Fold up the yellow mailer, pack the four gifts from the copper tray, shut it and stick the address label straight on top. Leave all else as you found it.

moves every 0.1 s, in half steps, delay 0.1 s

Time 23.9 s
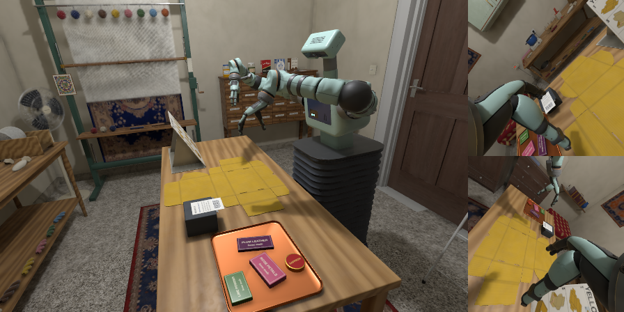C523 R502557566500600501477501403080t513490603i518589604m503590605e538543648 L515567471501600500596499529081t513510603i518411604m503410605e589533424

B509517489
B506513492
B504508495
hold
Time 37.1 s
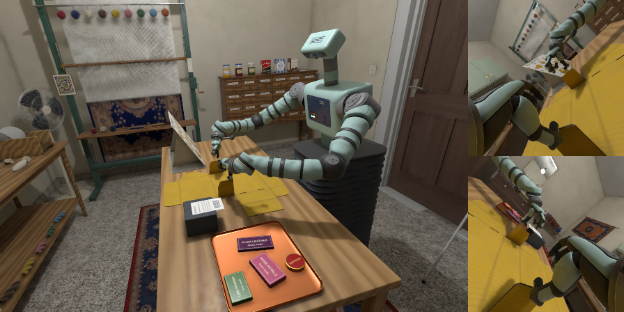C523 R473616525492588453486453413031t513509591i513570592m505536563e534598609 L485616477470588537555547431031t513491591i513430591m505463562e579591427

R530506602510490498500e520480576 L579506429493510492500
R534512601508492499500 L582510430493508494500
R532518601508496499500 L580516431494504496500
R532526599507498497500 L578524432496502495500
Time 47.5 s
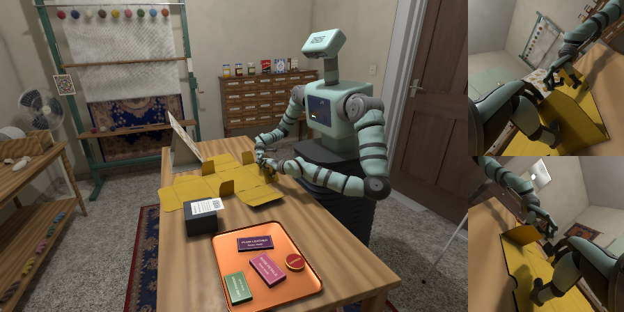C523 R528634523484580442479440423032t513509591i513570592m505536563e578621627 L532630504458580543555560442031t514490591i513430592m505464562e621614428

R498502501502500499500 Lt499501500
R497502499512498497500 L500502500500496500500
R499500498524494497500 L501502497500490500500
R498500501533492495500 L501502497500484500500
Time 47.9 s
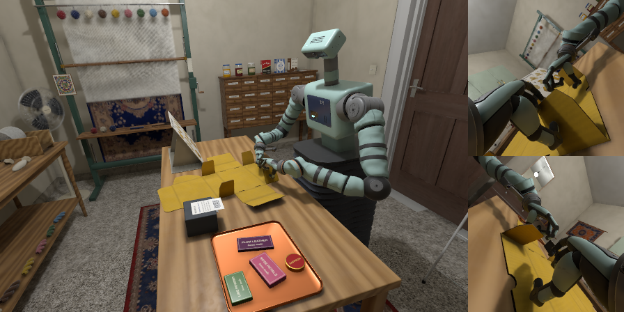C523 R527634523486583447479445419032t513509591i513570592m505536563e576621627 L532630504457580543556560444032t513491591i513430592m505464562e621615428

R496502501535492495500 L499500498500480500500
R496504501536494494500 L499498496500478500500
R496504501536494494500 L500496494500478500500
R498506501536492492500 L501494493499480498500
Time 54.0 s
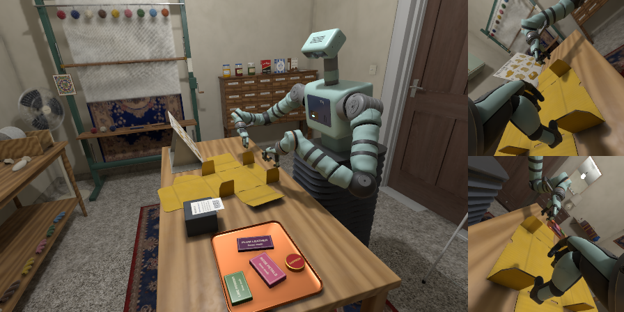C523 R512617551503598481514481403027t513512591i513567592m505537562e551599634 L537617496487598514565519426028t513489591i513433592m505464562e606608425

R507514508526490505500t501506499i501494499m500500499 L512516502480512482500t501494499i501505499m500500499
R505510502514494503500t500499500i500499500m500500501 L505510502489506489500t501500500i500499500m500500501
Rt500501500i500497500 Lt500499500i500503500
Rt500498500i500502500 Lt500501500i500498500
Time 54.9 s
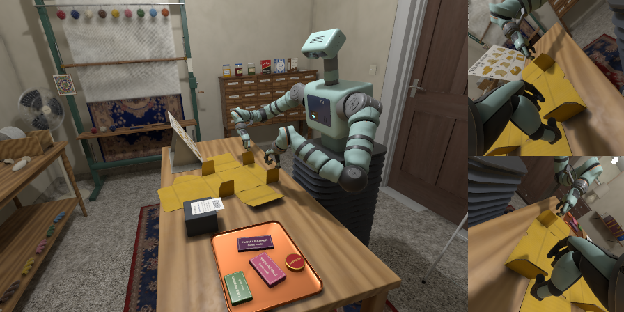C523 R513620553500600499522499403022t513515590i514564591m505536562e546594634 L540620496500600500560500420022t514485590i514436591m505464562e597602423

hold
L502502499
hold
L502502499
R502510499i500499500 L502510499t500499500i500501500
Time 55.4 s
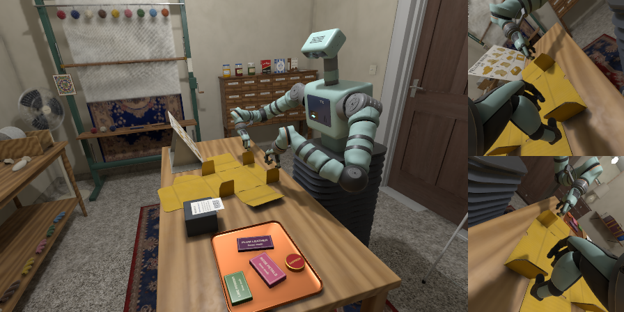C523 R513620553500600499522499403022t513515590i514564591m505536562e546594634 L540620495500600500560500420022t513485590i514436591m505464562e597602423

R504524499t500504499i500496499m500500499 L503524501t500496499i500504499m500500499
R504532499t500504500i500496500m500500501 L501534504t500496500i500505500m500499500e509518511
R502536499i500496501m500500501 L501536502i500503500m500500499e510520513
R502536499t501503501i501496501 L501536502t500500501i500501501m500500501
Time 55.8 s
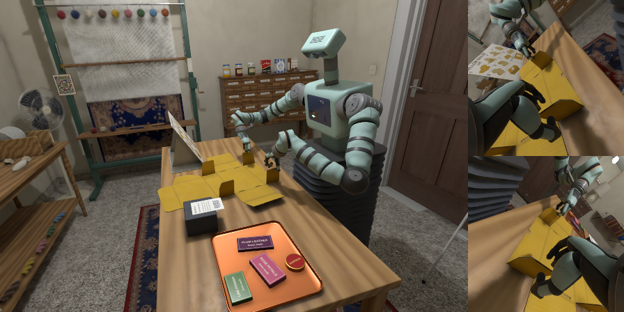C523 R513625553500600499522499403018t513518590i514560591m505536562e547596633 L540625496500600501560500420018t514482590i514440591m505463562e599604425

R503536497 L501536502t500498500i500503500
R504530499t500503500i500498500m500501502 L501532502t501497500
R503526501t500503500i500495500m500501505 Lt501496500i501505500
Ri500495500 Lt501496500i501504500
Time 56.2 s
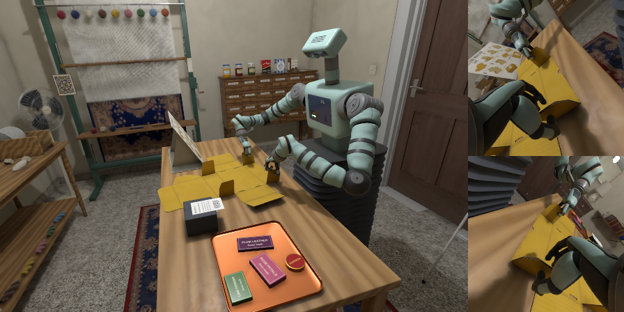C523 R514631552500600499522499403013t514521591i514557592m505536561e549599632 L540631496500600500560501420014t514479591i514443591m505464561e601608427

Rt501503500i501495500 Li500504501
Rt501503500i501495500 Lt500498500i500504501
Rt501503500i501495500 Lt500498500i500505500
Rt500503500i500495500 Lt500497500i501506500
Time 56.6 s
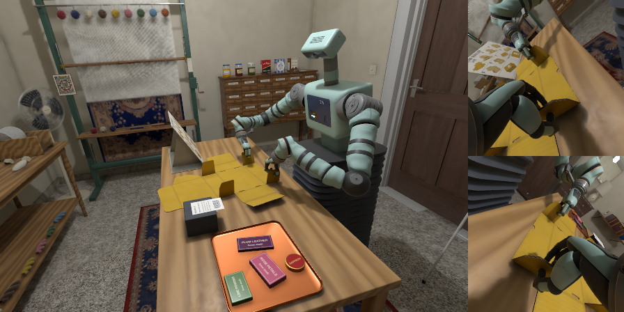C523 R513631552500600499522499402007t515524591i515551592m505537562e549600632 L539631496500600500560500420008t514476591i515447592m505464562e602609427

Rt499498500i500495500 Lt500497500i501506500
Ri500495500 Lt500497500i501505500
Ri501495500 Lt500502499i501505499
Rt501504498i501498498 Lt500500499i500502499
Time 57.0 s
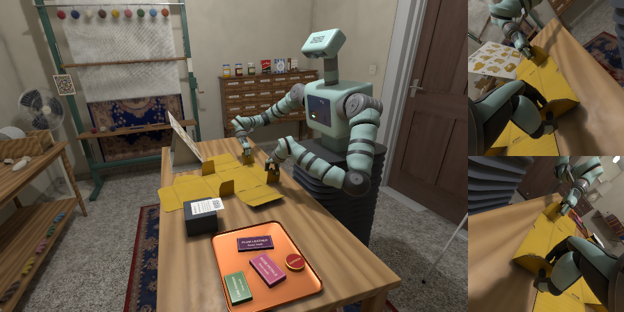C523 R513631552500600499522499403004t514524591i516545592m506537562e549600632 L539631496500600500560500420002t514474591i516454592m505463563e602608427

Rt501509497i501496496m500500498 Lt500496497i500504497m500500498
Rt502513495i502493494m500500497 Lt501490496i501507495m500500497
Ri501493496 Lt501489496i502508495
Rt501510496i501494497m500500497 Lm500500497
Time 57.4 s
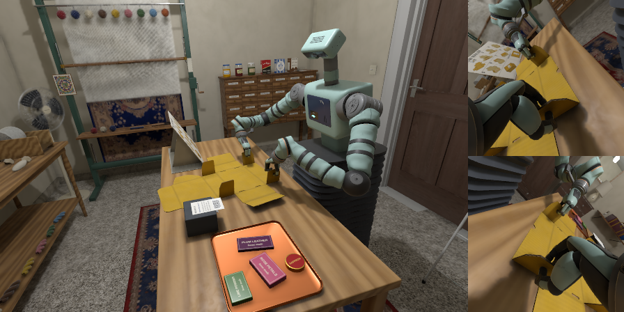C523 R513631552500600499522499403000t515528590i517541589m506537560e549600632 L539631496500600500560500420000t514472589i517459589m505463561e602608427

Rt501510496i501493497 Lt501489496i501507497
Rt501511495i501492496m500500497 Lt502489495m500500497
R513502495500504500500 L511502489500506500500i502508496
R535502486500510500500m500500497e510508503 L525502471500514500500i501508495m500500497
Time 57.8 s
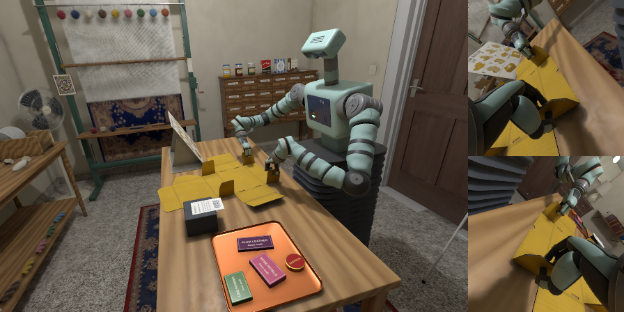C523 R514631552500600499522499402000t514528590i517541590m505538558e549600632 L540631496500600500559500419000t514471590i517459590m505462558e602608427

R552502479501514502500e517512504 L533502459500520500500
R557502477501516502500e517512506 L537502453500524500500
R557502477500516500500t502512494m500500498e516512502 L527502461500518500500m500500498
R556502478499516498500 L512502482
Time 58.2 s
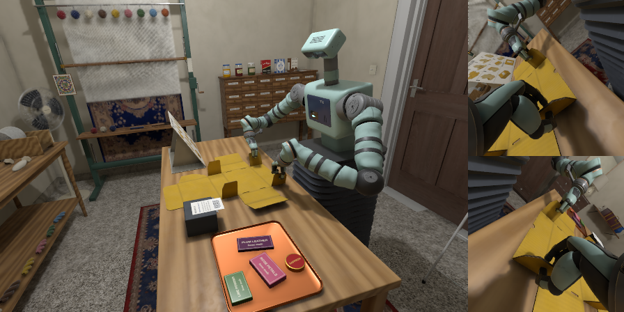C523 R525631548499600500511500401000t514528591i517541590m505538556e553603633 L546631487499600501546501411000t514471591i517458591m505462556e609604420

R542504485499512498500
R519504494 Lm500500498
hold
R502502499500500500500 L501502502500500500500
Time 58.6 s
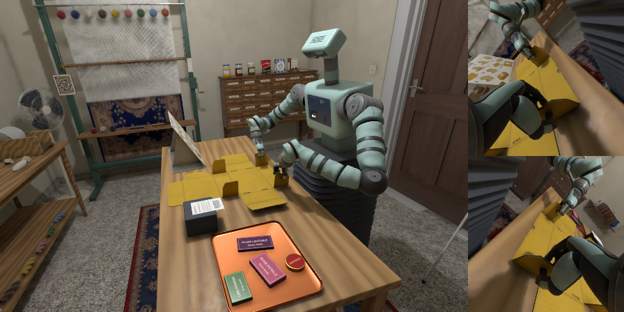C523 R531631545500600499505499400000t514528591i517540590m505539555e557606633 L547631486500600500545501410000t514472590i517460590m505461555e611603419

hold
hold
Rt502507497i501496497m500500499 Lt501492497i500504498m500501499
Rt500501500i500499500m500500499 Lt500499500i500501500m500500499
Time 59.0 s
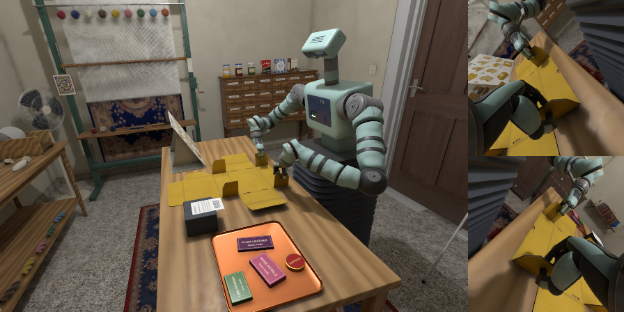C523 R531631545500600500505500400000t514528591i517540590m505539555e556606633 L547631486500600500544500410000t514472590i517460590m505461554e611603419

Rt500499500i500501500m500500501 Lt500501500i500499500m500500499
Rt500499500m500499500 Lt500501500i499498501m500500499
Rt500498500i500503501 Lt500502500i499497501m500501500
Rt500498500i500503501 Lt500503500i499496501m500500501
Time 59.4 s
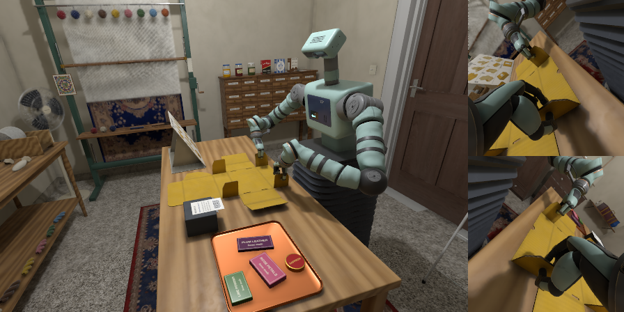C523 R531631545500600500505500400001t514526591i517541590m505539555e556606633 L547631486500600500544500410001t514474591i517459590m505461554e611603419

Rt500493500i499511501m500500502 Lt500507500i499489501m500500502
Rt500491500i498514501m500500502 Lt500509500i498486500m500502505
Rt500493500m500498506 Lt500505500i498488500m500502506
Rt501499499 Lt500500499m500502505
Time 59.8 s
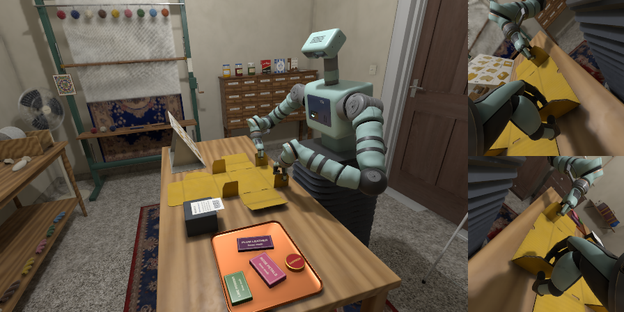C523 R531631545500600499505499400014t513518591i515553591m505539557e556606633 L547631486500600501545501410014t514482591i516448591m505462558e611603419

R501496502t500500499i499505500m500499504 L502494499t500499500i499495501m500501503
R501480502t500502500m500500502 L502470499t500498500m500500502
R503466501t500499500i499505500 L503450501t500501500i499496500
R502462499t500499500 L501444502
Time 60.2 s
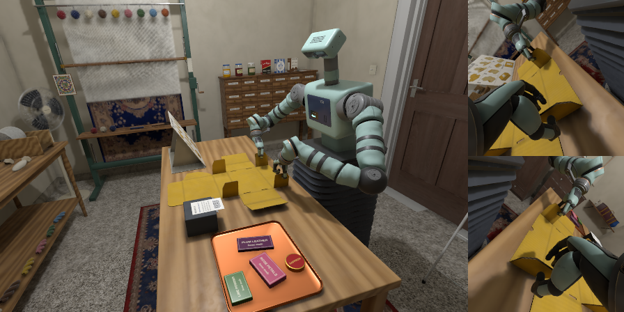C523 R531628545500600500505500400017t514518591i514559592m505537562e555605633 L547626486500600500545501410016t514481591i514441592m505463562e610601418

R502462499t499496500i499505500 L498448501500498500500t500504500i500496500e471466486
R501462502 L493456505501494502500i500497500e473476492
R501466502499502498500t500496500i500504500 L485464510503488503500t500504500i500496500e473482498
R501472504493508494500t500497500i500503500 L474470515506478504500t499503500i499496500e472490505
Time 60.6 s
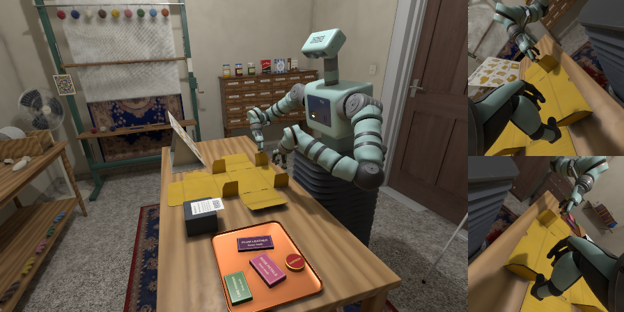C523 R531619545500600500504500400023t513515591i513564592m505537562e550599634 L545615486499600501548501412021t514484591i514437592m505463562e604595415

R500476506487516490500t499497500i499503500 L465474521507470508500t499503500i499496500
R502484510481520486500t500498500i500502500 L462480524507468508500t499503500
R500490511479524485500t500498500i500502500e534514521 L461486522507466508500t499503500i500498500
R500494511479524485500e537518517 L461492522508466510500t500502500
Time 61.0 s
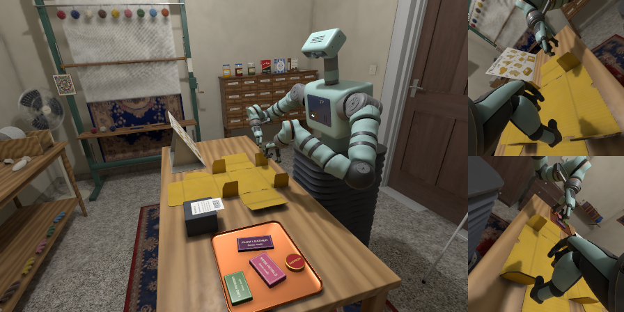C523 R531614546508599488491489401027t513512591i513567592m505537562e553598637 L537610491494600505566508425027t513488591i513433592m505463562e599595418

R501496508479524485500e539516517 L461492522506466510500t500502500i500498500
R501496508481526484500e540516514 L461494522506466510500
R502498510481526484500t500499500e541518511 L463498521507468508500t500502500
R502500510479524485500 L465502521507470508500i500499500
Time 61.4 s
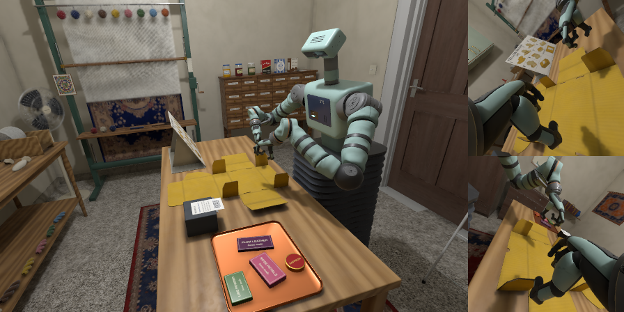C523 R531612547515594471470476408029t513511591i513568592m505537562e563603641 L528608496486599508582517445030t513490591i513431591m505463562e593600424

R501500508479524485500i500501500 L472502516505476507500
R501500508479524485500 L488500507502488506500
R503502507478524483500
R503502507479524485500
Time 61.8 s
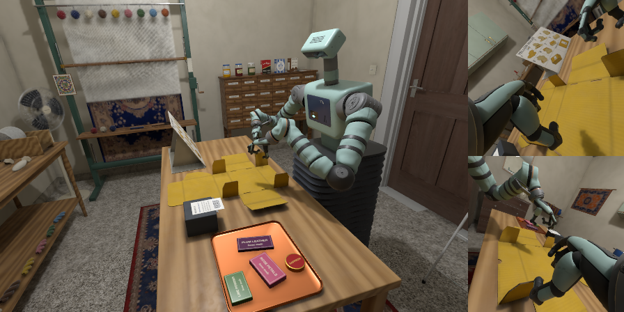C523 R531612549519586452450466420030t513510591i513569592m505537562e575608643 L523608499481598509588521458032t513491591i513431591m505463562e590604430

R503502507481524484500t499499500 L502502499500500500500
R503502507481524484500
R501502508479526485500
R503504507478526483500e553522483
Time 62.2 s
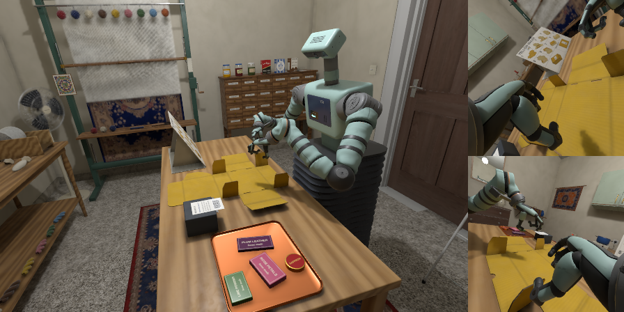C523 R532611550518574436432462437031t513509591i513569592m505537562e587613642 L523608499481598509588521458032t513491591i513431591m505463562e590604430

R504504509481524484500e553522481
R506504509481524484500
R505504507479524485500
R503504507479524485500
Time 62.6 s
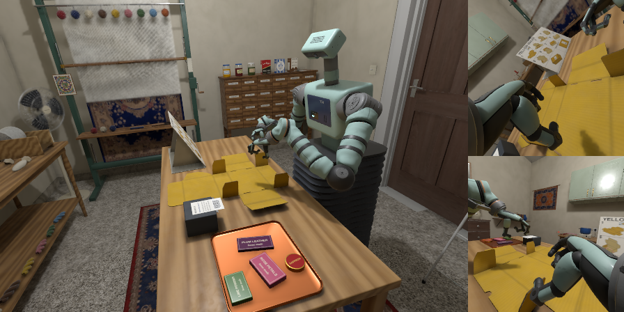C523 R532611552513561422417463458031t512509591i513569592m505537562e600618637 L523608499481598509588521458032t513491591i513431591m505463562e590604430

R503504507479524485500
R503504507481526484500
R505504507481526484500
R506504509479524485500
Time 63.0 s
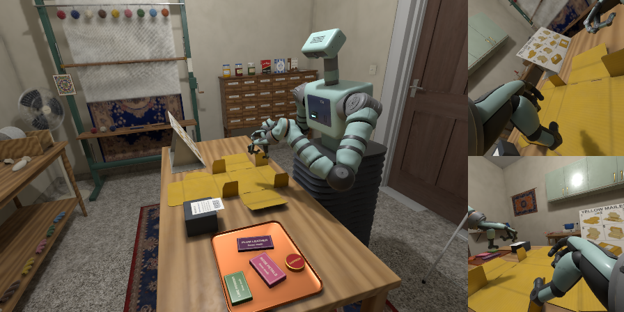C523 R532611553503546411407469480031t512509591i513569592m505537562e612620631 L523608499481598509588521458032t513491591i513431591m505463562e590604430

R505504507482520488500
R503504503491510493500
hold
hold
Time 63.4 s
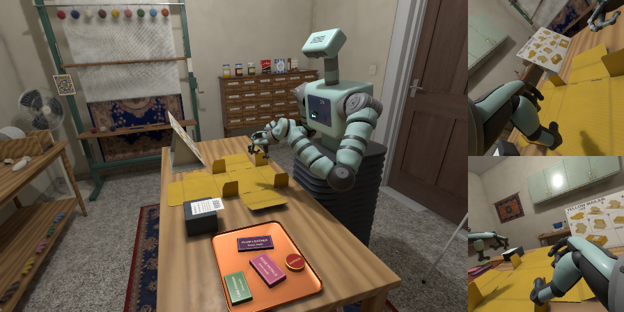C523 R532611554496537407403474494031t512509591i513569592m505537562e621622624 L523608499481598509588521458032t513491591i513431591m505463562e590604430

Li500499500
Lt501506505i500491503m500498508
Lt501517509i501477504m498483526
Lt501528506i504466500m498451534
Lt499533495i505470495m498432520
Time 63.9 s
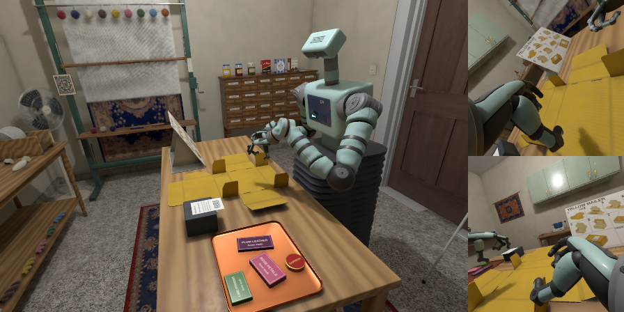C523 R532611554496537407404474494031t512509591i513569592m505537562e621622624 L523608499481598509588521458053t514501598i513415596m504456580e590604430

Lt499525489i504482494m500445504
Li502492496
Lm501488495
hold
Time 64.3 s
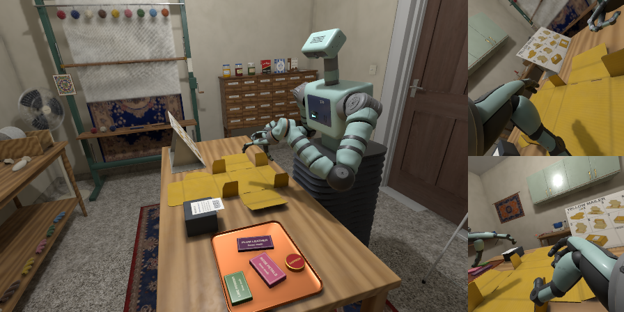C523 R532611554496537407404474494031t512509591i513569592m505537562e621622624 L523608499481598509588521458081t513531589i518390590m503394593e590604430

Ri499502500 Lm500496498
Rt501494505i499509503m499502508
Rt502483509i501524504m498515526
Rt501472506i503534499m498549534
